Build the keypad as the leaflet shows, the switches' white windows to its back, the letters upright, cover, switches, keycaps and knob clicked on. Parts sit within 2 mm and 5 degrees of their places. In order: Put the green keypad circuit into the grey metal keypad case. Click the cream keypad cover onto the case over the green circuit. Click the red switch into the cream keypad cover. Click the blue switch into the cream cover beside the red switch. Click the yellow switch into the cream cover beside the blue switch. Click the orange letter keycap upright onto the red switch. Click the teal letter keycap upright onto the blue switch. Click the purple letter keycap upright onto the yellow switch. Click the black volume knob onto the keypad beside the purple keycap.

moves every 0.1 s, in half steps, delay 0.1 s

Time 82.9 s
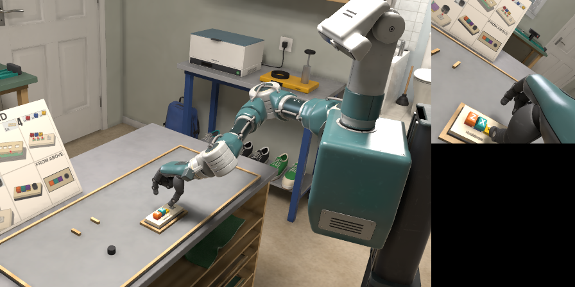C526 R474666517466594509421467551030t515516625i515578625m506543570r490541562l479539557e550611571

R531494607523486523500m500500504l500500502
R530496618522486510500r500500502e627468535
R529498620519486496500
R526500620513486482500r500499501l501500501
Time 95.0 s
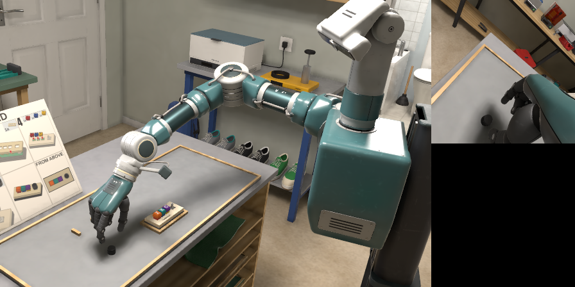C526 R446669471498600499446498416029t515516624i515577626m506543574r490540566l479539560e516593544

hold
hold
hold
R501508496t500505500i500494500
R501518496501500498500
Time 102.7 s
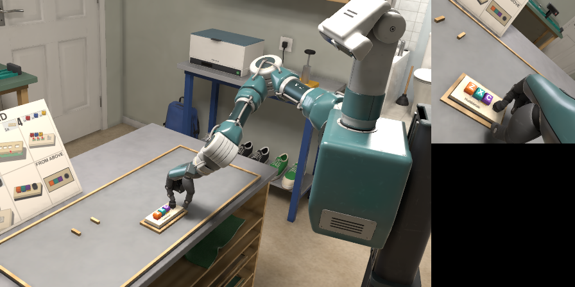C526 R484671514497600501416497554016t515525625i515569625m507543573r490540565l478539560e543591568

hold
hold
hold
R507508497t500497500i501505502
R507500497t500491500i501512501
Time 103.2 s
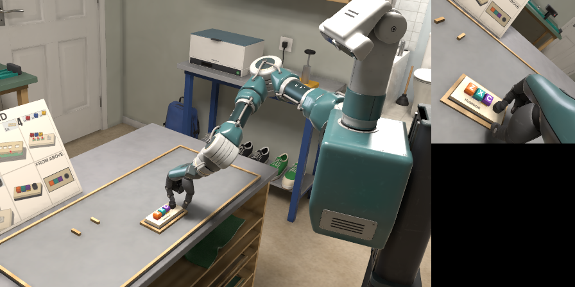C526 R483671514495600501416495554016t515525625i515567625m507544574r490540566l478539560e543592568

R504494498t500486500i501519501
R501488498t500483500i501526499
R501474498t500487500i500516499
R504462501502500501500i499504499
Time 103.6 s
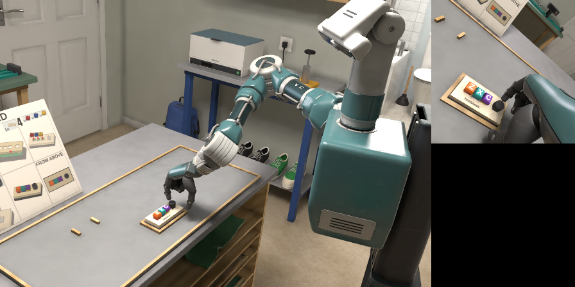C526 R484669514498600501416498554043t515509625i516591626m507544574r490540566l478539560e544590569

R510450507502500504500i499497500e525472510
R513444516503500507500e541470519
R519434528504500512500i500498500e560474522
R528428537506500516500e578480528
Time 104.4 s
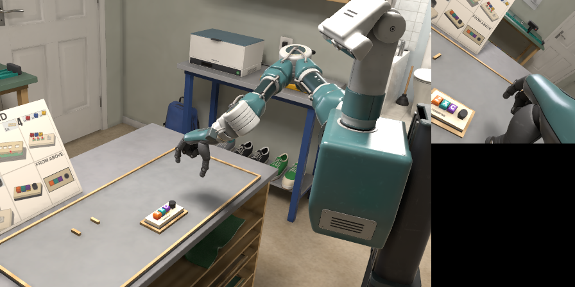C526 R491644526482598506417482553048t515504625i515590625m507544574r490540566l478539560e567582576

R504486505
hold
hold
hold
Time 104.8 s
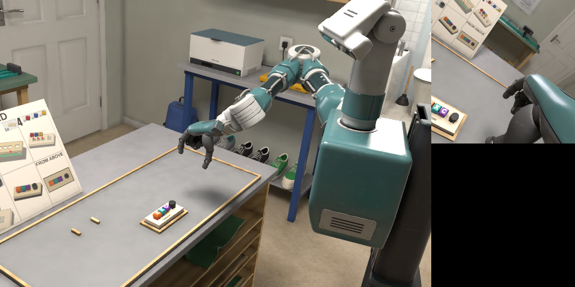C526 R491641527480598507418480553048t515504625i515590625m507544574r490540566l478539560e569582577

hold
hold
hold
hold
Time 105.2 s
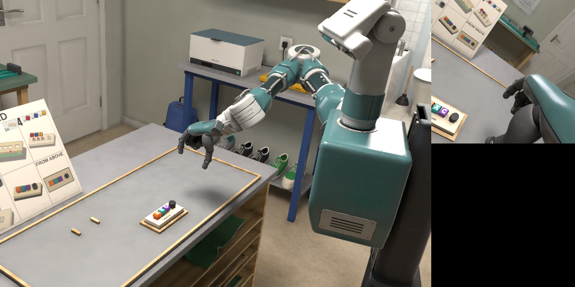C526 R491641527481598507418480553048t515504625i515590625m507544574r490540566l478539560e569582577

hold
hold
hold
hold
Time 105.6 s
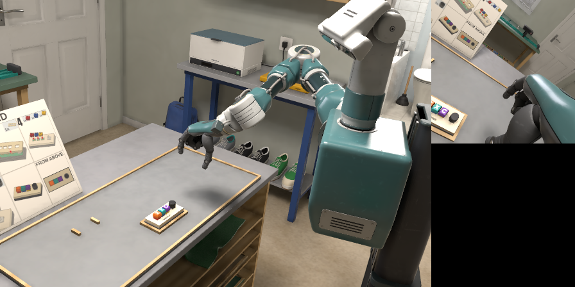C526 R491642527481598507418480553048t515504625i515590625m507544574r490540566l478539560e569582577

done
